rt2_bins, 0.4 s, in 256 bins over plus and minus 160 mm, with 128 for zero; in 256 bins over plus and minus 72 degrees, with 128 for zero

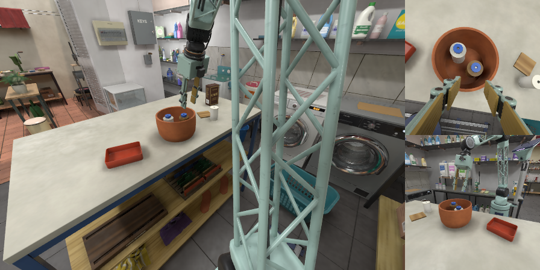R 663 -362 237, 32 -8 -94, 5 -99 10, 60. Camera 43 147 527, 60 -59 -53, -70 -71 0

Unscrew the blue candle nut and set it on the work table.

0 162 121 114 134 150 113 168
